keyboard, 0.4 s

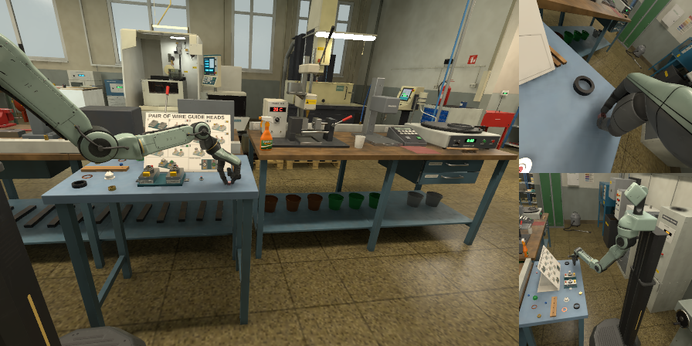R -114 440 1005, 0 100 0, 95 0 30, 2, tips 20 41 148, 22 71 150, 8 53 83, -13 48 74. Base. Camera 1320, 2 37 93, 100 -5 0

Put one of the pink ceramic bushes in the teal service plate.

> a3 r17 x2 middle 0 1 -3 ring 0 1 -3
